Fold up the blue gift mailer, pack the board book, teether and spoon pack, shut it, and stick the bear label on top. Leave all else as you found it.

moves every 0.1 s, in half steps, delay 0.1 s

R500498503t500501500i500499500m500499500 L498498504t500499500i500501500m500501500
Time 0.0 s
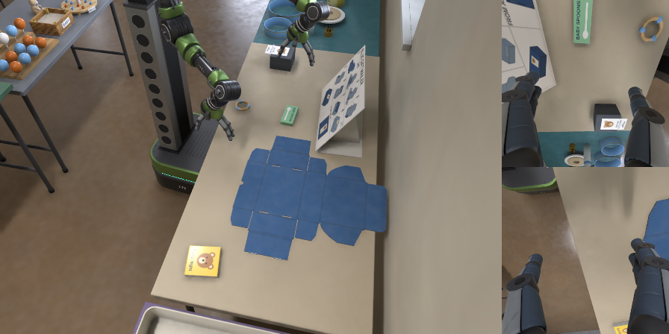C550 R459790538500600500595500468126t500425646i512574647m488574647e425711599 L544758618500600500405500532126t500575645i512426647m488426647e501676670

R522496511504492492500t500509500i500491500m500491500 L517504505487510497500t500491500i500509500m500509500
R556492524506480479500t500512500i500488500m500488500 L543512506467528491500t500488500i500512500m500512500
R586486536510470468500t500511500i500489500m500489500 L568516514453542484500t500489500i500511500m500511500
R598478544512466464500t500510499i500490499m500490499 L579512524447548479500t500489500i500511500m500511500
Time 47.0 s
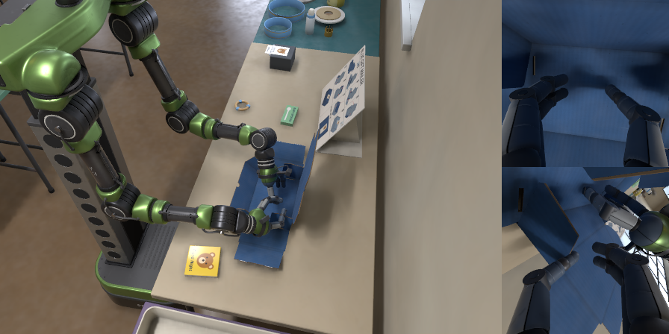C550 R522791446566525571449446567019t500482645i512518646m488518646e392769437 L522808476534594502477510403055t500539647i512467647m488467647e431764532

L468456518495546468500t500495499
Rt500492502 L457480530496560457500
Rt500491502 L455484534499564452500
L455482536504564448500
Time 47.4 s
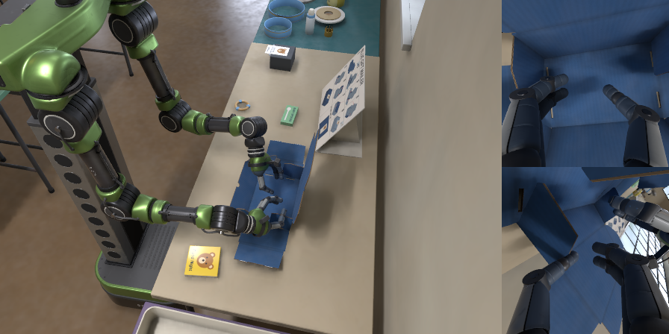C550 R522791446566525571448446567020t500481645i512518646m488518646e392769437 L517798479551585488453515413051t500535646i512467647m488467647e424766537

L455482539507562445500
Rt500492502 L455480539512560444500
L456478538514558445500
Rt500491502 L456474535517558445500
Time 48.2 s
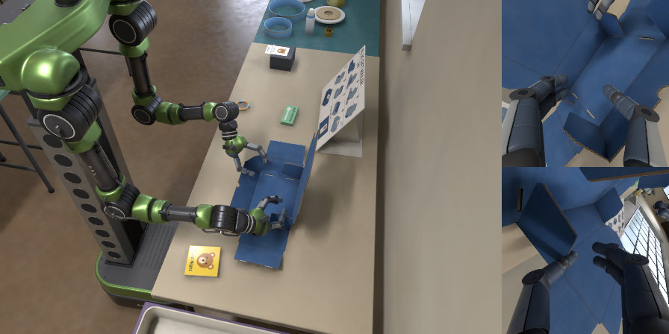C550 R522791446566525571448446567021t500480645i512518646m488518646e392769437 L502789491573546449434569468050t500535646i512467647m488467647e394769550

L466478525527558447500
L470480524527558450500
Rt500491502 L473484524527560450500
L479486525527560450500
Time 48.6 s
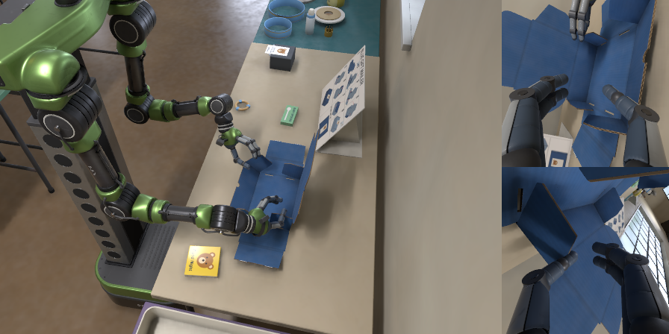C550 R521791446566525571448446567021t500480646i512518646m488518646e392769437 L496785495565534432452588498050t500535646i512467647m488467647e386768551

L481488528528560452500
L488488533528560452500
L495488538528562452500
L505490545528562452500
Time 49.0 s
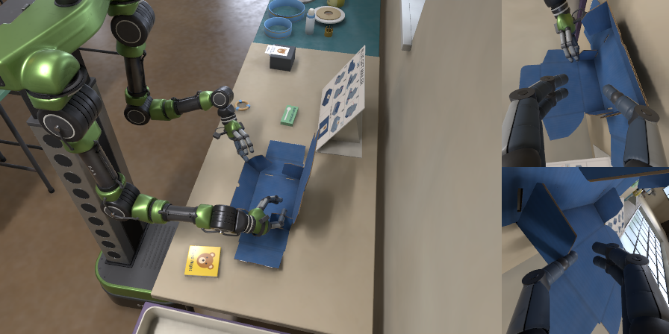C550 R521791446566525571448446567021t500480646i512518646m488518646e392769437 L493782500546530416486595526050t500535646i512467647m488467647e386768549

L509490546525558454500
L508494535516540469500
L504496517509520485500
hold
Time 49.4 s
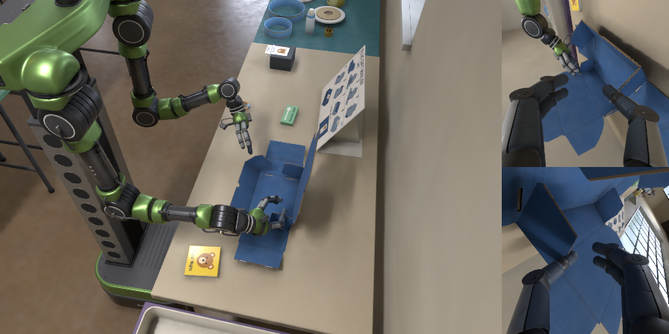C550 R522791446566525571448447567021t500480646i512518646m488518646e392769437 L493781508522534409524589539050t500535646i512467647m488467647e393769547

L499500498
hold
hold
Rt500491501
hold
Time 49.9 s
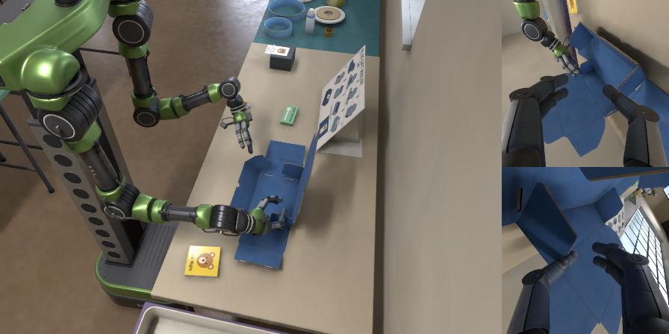C550 R522791446566525571448447567021t500480646i512518646m488518646e392769437 L493780508522534409525588539050t500535646i512467647m488467647e394769547

L500500497
hold
hold
L499500498
hold
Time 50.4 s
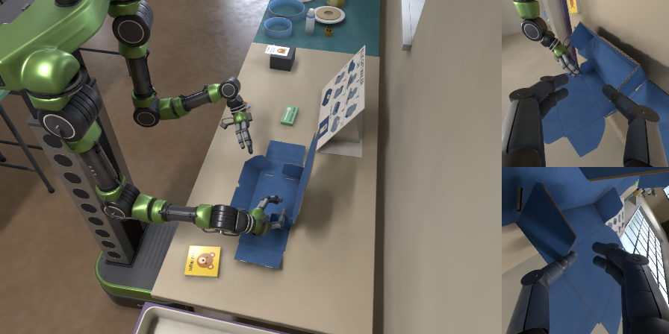C550 R522791446566525571448447567021t500480645i512518646m488518646e392769437 L493781508522534409525588539050t500535646i512467647m488467647e394769547

Rt500491502
L499508486
L498522463
L504530453
L512526467499500498500
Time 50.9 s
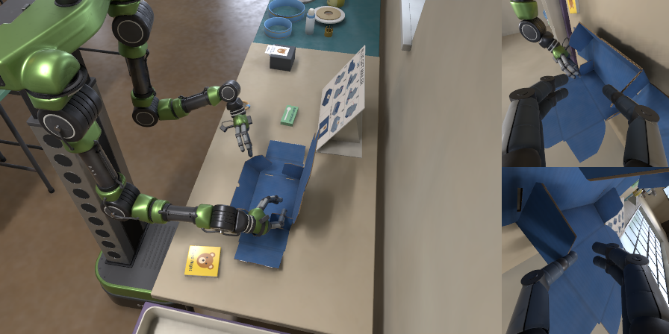C550 R522791446566525571448447567022t500480645i512518646m488518646e392769437 L493783504522534409525588539050t500535646i512467647m488467647e393769547

L526516481
L540506489
L550500488
Rt500492502 L551502487t500503500
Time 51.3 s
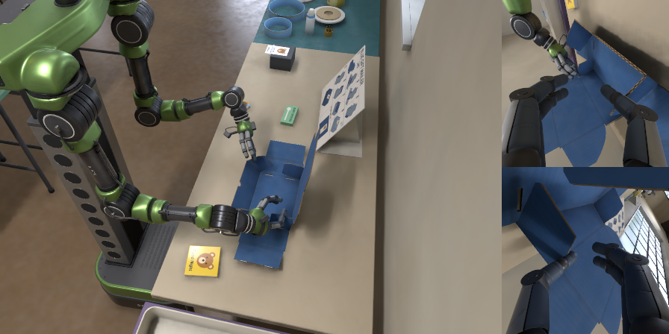C550 R521791446566525571448447567022t500479645i512518646m488518646e392769437 L497785500522534408526588539047t500532646i512467647m488467647e396769548

L551506487
L550510488t500506500
R496516501492498493500 L550514488t500507501
R487520503476494480500 L547518488t500508501
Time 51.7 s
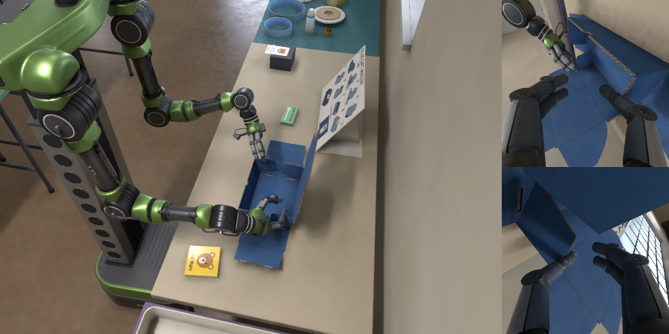C550 R521791446566525571448447567022t500479645i512518646m488518646e392769437 L507785498522534409526588539046t500530645i512467647m488467647e405769547

R481526505465490469500 L538518490t500509501
R484530505458486464500t500493502 L521514494
R489530506459486461500 Lt500509500
R494530505460486463500t500494502 Lt500510500
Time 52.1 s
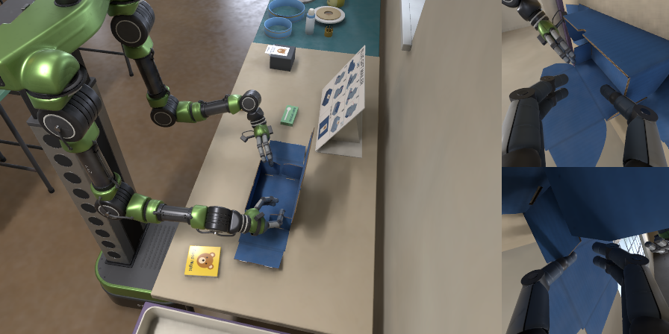C550 R519793447567528569436474572023t500478646i512518646m488518646e387769438 L513787497522534409526588539047t500531645i512467647m488467647e412769547

R498528504465486469500
R503526503470488475500 Lt500510501
R504524505479492484500t500496501 Lt500511501
R505520506t500497500
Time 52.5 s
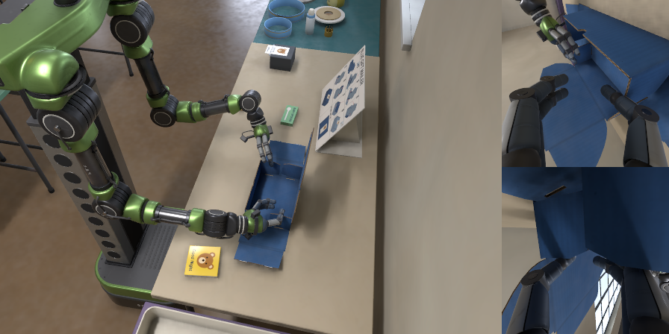C550 R518796448567529568428504569024t500477647i512518646m488518646e385770438 L513787496522534409526588540048t500532645i512467647m488467647e412769547

R505518506t500498500 Lt500511501
R504516505t500499500
Lt500511501
Rt500499500
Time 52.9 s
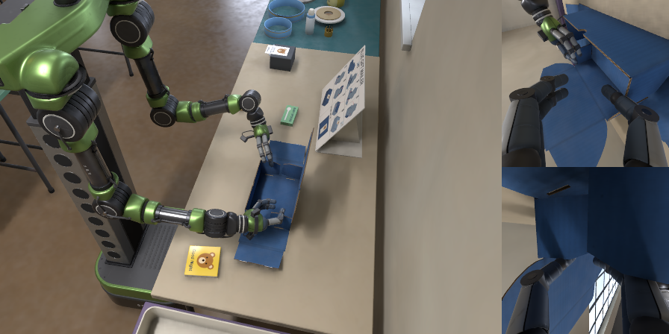C550 R519796449567530568427508568024t500477646i512518646m488518646e385770438 L513787496522534409527588540049t500533645i512467647m488467647e412769547

Rt500500501 Lt500511500
Lt500511500
Rt500500501i500501500 L500504497t500518500i500494500m500494500
Rt500499500 L499494493t500519500
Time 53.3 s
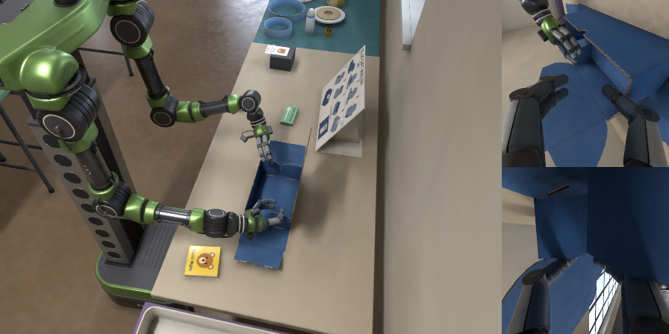C550 R519796449567530568427508568022t500479646i512518646m488518646e385770438 L513787496522535409526588540049t500533645i512467647m488467647e412769547

L499478493t500519499i500495500m500495500
L502462499
L505452519
L508452548t500496500
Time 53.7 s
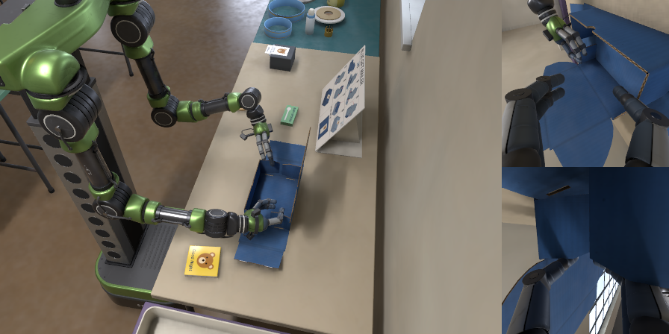C550 R519796449567530568427508568021t500481645i512519646m488518646e385770438 L513783495522534409526588540072t500551645i512462647m488462647e413769547

Ri500500501 L512468565493492511500t500489501
Rt500496501 L517492566480478529500t500488501
L525512562468464544500
Ri500499500 L532518559462458551500t500496500
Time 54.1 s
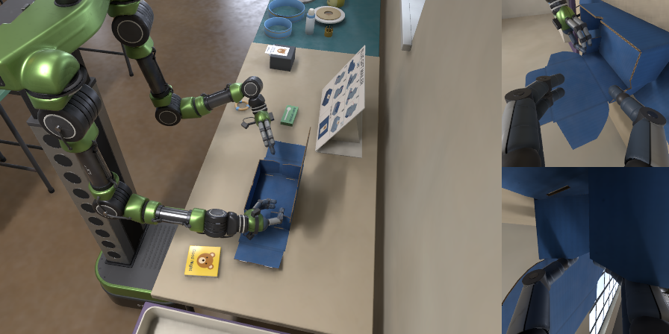C550 R519796449567530568427508568021t500481645i512520647m488518646e385770438 L515777507526530408513593534064t500542646i512462647m488462647e416769548

L536518561460456553500
L543516563460456553500
Rt500496501i500499499 L547518568460454553500
L549518571462454554500
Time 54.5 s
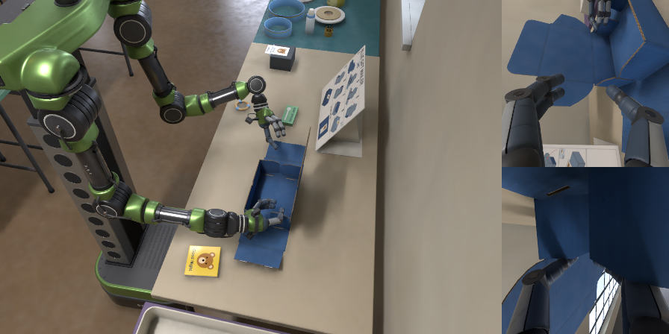C550 R519796449567530568428508568021t500481645i512520647m488518646e385770438 L523780518544519412475597508062t500540645i512462647m488462647e419768550

Ri500499499 L552522574462456554500
Rt500496501 L553526575462456554500
Ri500499500 L553532578462456554500
L550538581462456554500
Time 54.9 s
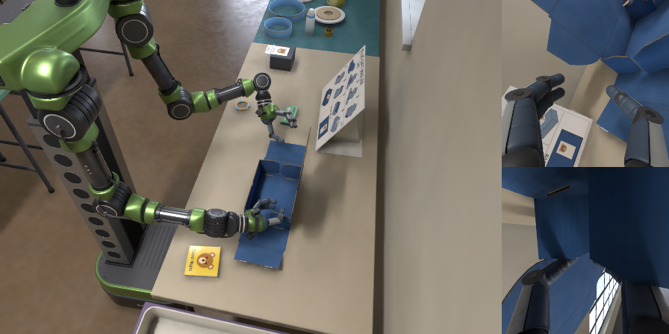C550 R519796449567530568428508568021t500480645i512519646m488518646e385770438 L533784532562516423447581474061t500540645i512462647m488462647e425766554

L547548580463458556500
Rt500496501 L543558579463458556500
L535568575464458557500
L525580570465460559500
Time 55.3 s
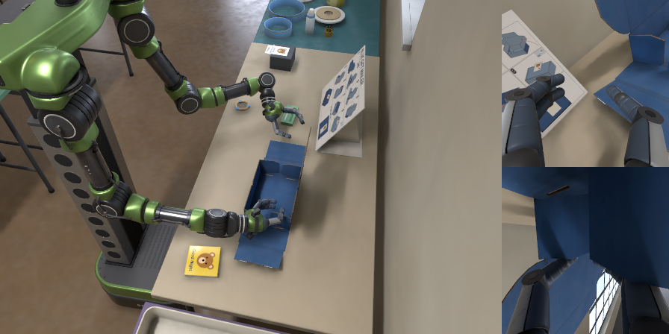C550 R519796449567530568428508568021t500480645i512518646m488518646e385770438 L541793547574523436435549442061t500540645i512462647m488462647e432764559

L516572554472468548500
Ri500501500 L507544531484480528500
hold
L500502500
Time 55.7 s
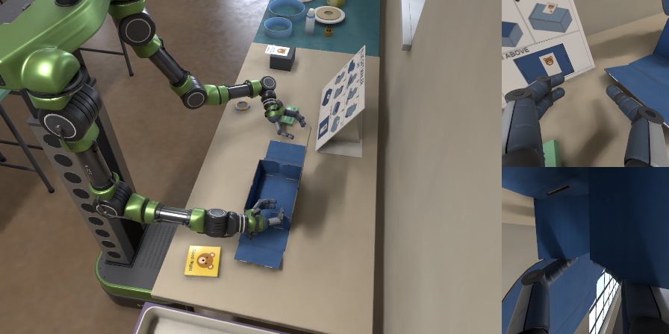C550 R519796449567530568428508568022t500480645i512518646m488518646e385770438 L544804556577533445437522426061t500540645i512462647m488462647e437761564

hold
hold
hold
L506520482506504498500
Ri500499500 L512538470511508494500
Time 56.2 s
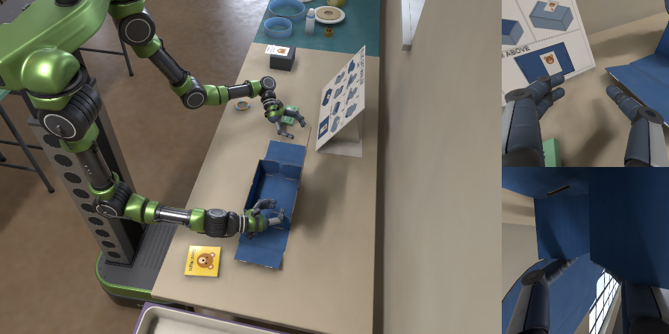C550 R519796449567530568428508568022t500480645i512519646m488518646e385770438 L544805556577534446438521425061t500540645i512462647m488462647e437761564

Rt500497501 L507538464
L502520470502502499500
L492502481481490515500
L491490489458478531500
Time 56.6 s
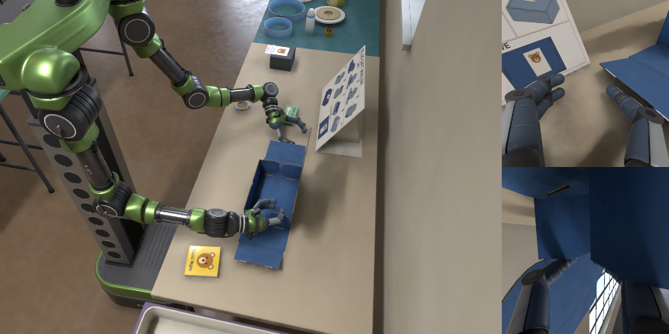C550 R519796449567530568428508568022t500480645i512519646m488518646e385770438 L545810551576534445436526428061t500540645i512462647m488462647e439761563

L488482482439472552500
Ri500500501 L482474465426472565500
R500512500 L475468443424472577500
L467466424424474584500
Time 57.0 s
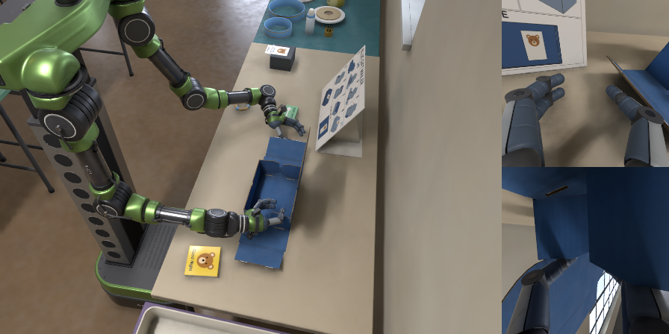C550 R519796449567530568427508568022t500479646i512519647m488518646e385770438 L544808548574537444446484417061t500540646i512462647m488462647e437762562

Rt500498501 L463466406423486583500
L460472396421496574500
Ri500500499 L464476398427504559500
L466480404440510546500
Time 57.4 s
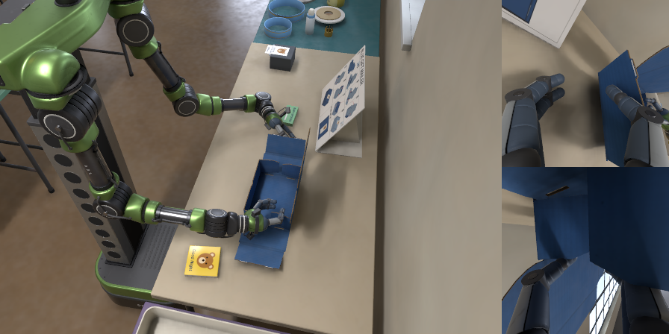C550 R519796449567530568427508568022t500479646i512519647m488518646e385770438 L538803535562543434474432431061t500540645i512462647m488462647e430765557

Rt500499500 L475474412464510522500
L479468417487510500500
L483468419511510486500
L485472424525510483500
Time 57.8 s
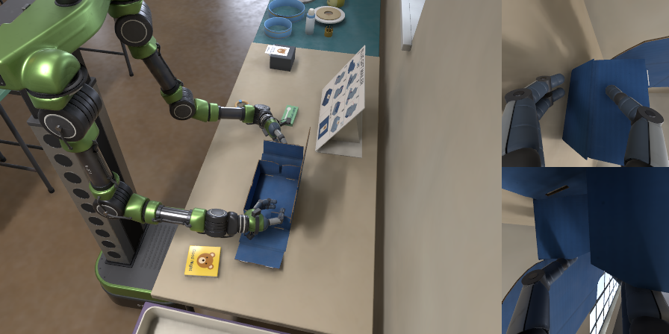C550 R519796449567530568427508568022t500480646i512519646m488518646e385770438 L532798518549533419492409459061t500539645i512462647m488462647e427766553

L490482449523508487500
hold
hold
hold
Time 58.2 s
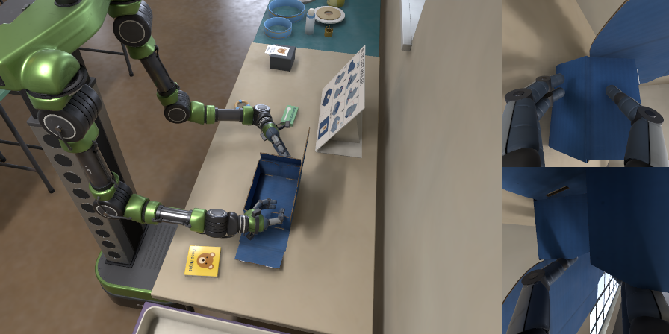C550 R519796449567530568427508568021t500480645i512519646m488518646e385770438 L530793506547538420481416449061t500539645i512462647m488462647e423767550

hold
hold
Rt500497501 L492502478530498499500t500492500i500508500m500508500
L486504457559496496500t500488500i500512500m500512500
L483510450576496490500t500488500i500512500m500512500
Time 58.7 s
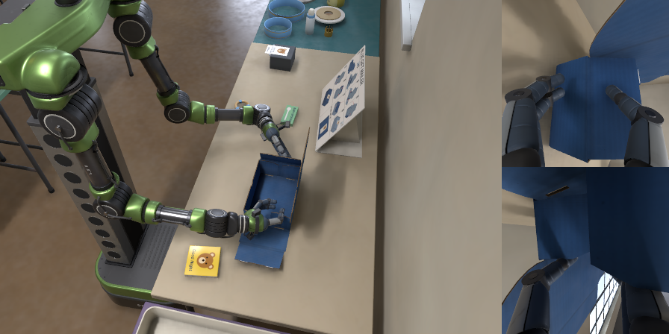C550 R519796449567530568427508568021t500480645i512519646m488518646e385770438 L530794505547541422481418445059t500539645i512462647m488462647e423767550

L486518454580496481500t500488500i500513500m500513500
L494532464582496477500t500491500i500507500m500507500
L501540473581496476500t500498499i500502499m500502499
L511546478573500482500t500499499i500500499m500505498
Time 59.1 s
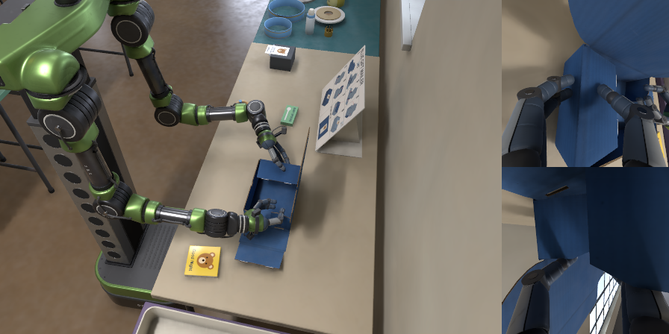C550 R519796449567530568427508568022t500480645i512519646m488518646e385770438 L527797498555568451478456413033t500525645i512477647m488474647e415769547

L517546483562504488500i500501499m500506498
L521542491544502498500t500494499i500506499m500510498
L522536495527500504500t500493499i500508499
L520530499513498507500t500492499i500509498
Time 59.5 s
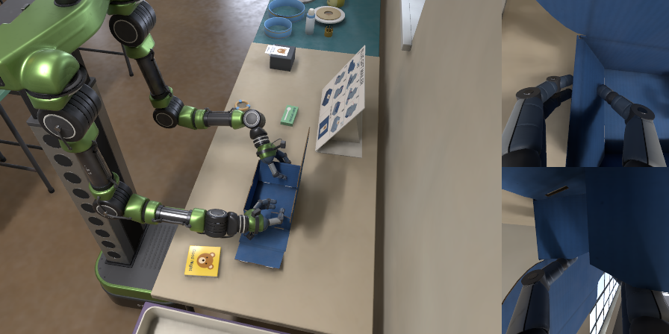C550 R519796449567530568427508568022t500480646i512519646m488518646e385770438 L530804496561576480475495403032t500525645i512476646m488475646e417768544

L516524500506496508500t500494499i500509498m500507499
Lt500494499i500509498m500507499
L504510499t500494498i500509498m500508498
Lt500493498i500509498m500508498
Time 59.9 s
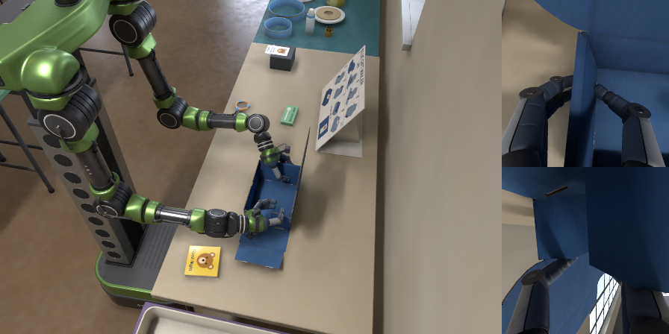C550 R519796449567530568427508568022t500479646i512519646m488518646e385770438 L532808496559580487477501403023t500520644i512480646m488480646e420768543

Lt500492498i500510498m500509498
Rt500499500
Lt500490497i500511497m500510498
L503510500m500510497
Rt500499501i500500501 L504510505t500488496i500512496m500511497
L505510506
L505508506t500487495i500512496m500511496
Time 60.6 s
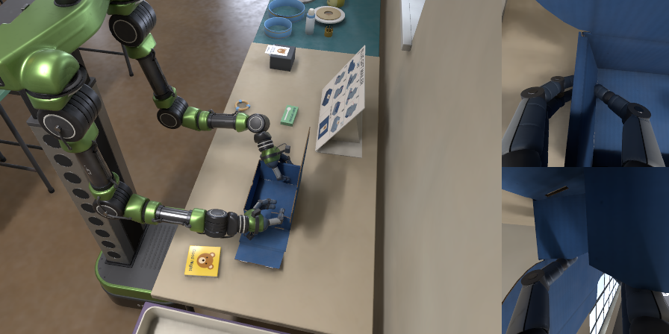C550 R519796449567530568427508568022t500480645i512519647m488518646e385770438 L532808497559580487477501403021t500520644i512481646m488481646e420768543

Ri500499500 L505504506t500486495i500512496
L503502507
L505500506t500484494i500512495m500511496
L505498506
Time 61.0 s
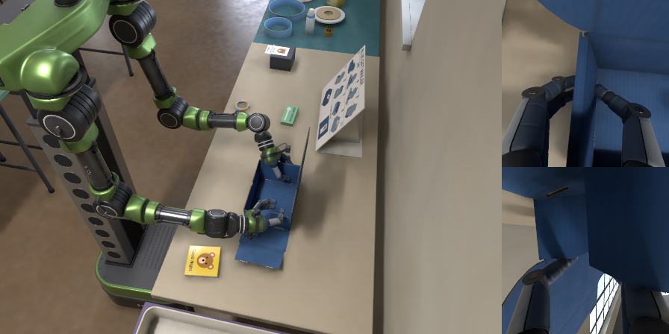C550 R519796449567530568427507568021t500480646i512519647m488518646e385770438 L533808497559580486477501403020t500520644i512483645m488483645e421768543

Lt500482493i500513495m500512496
Ri500500499 L502498506
L501498504t500481492i500514495m500513495
Rt500498500i500500499
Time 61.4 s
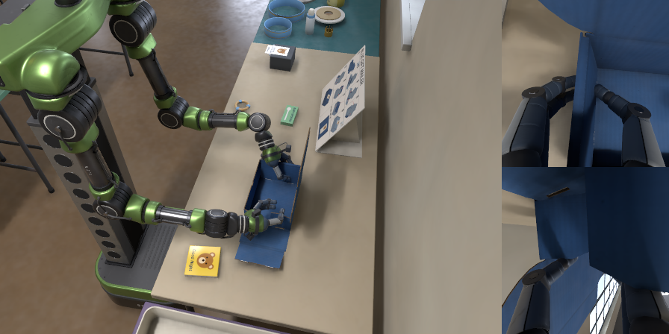C550 R519796449567530568427507568021t500480646i512519647m488518646e385770438 L533807497559580486477501403019t500520644i512483645m488483645e421768543

Lt500479491i500515494m500514494
hold
Lt500478490i500516493m500515494
Rt500497501 Lt500477490i500518493m500517494
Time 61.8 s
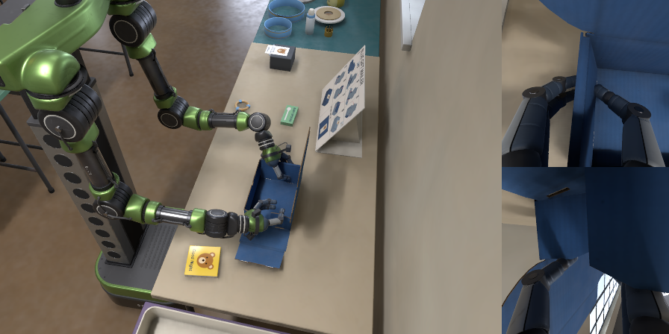C550 R519796449567530568427508568021t500480645i512519646m488518646e385770438 L533807498559580487477501403018t500519644i512484645m488484645e421767543

hold
L500498503t500479491i500518493m500517493
L500496503t500484493i500516494m500515494
L500494500t500485493i500516493m500515493
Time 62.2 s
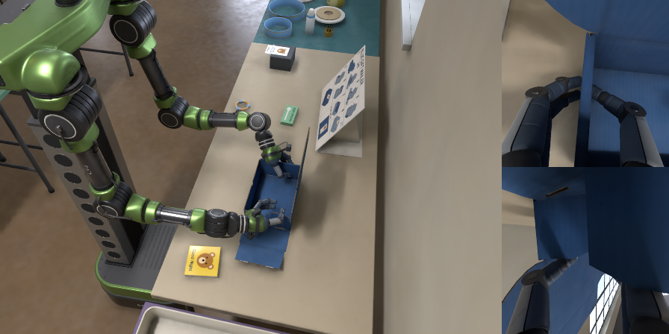C550 R519796449567530568427508568022t500480645i512519646m488518646e385770438 L533807498559580487477501403004t500510641i512489644m488489644e421767543

Ri500501501 L500492500t500489496i500512496m500511496
Lt500492497i500509497m500508497
hold
Rt500498501 Lt500490496i500511496m500511496
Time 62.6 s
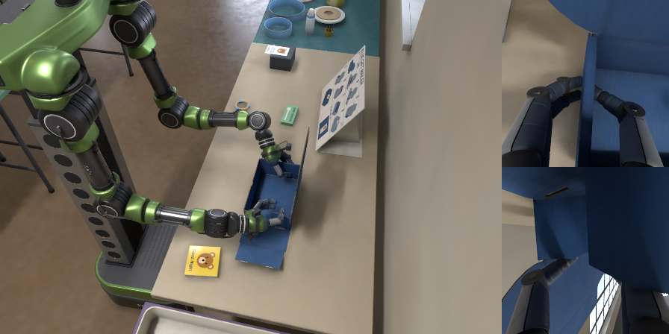C550 R519796449567530568427508568022t500479645i512519647m488518646e385770438 L533806499558580487477501403004t500511642i512490644m488489644e421767543

hold
hold
L499508498497500490500t500488495i500512495
Ri500499499 L499518498493500482500t500488496m500511496
L496522498492500478500t500489496
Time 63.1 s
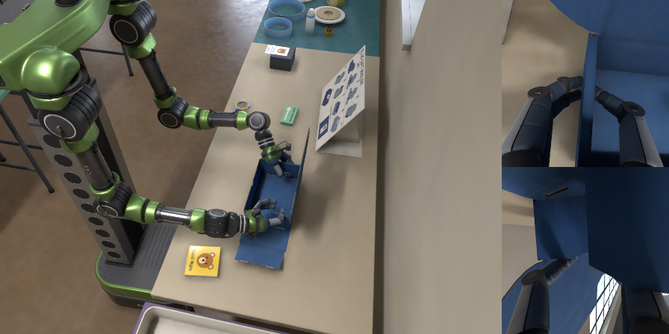C550 R519796449567530568427508568022t500479646i512520647m488518646e385770438 L533807499561578486477500403004t500511642i512490645m488489645e420768543

Rt500499500 L499518498495500478500t500491497i500511496m500510497
L500522497497500484500t500493497i500510496m500509497
L502526496500500487500t500494498m500508497
L503532497498500488500t500492497i500507497m500507498
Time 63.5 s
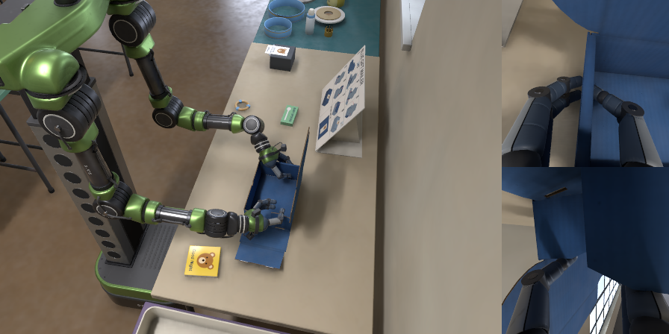C550 R519796449567531568427507568022t500479646i512518646m488518646e385769438 L534808498570570484477500403004t500511643i512489645m488489645e415768544

L503536497500500487500t500493497
Ri500501500 L503536497
Ri500501501 L503536497498502488500i500506498
hold
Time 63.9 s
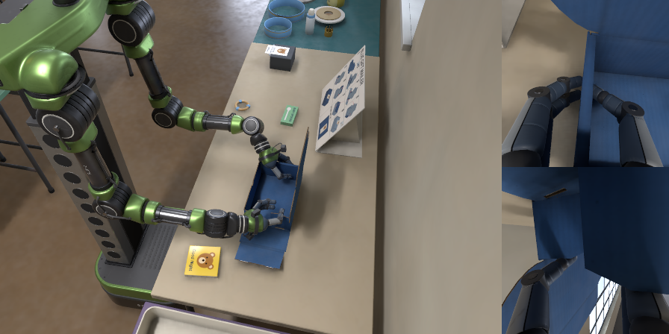C550 R519797449567531568427507568022t500479646i512518646m488518646e385769438 L534808498570570485478502402005t500511643i512489645m488489645e415768544

Rt500500501i500501501 Lt500493498m500506498
Ri500501500
hold
Lt500493497
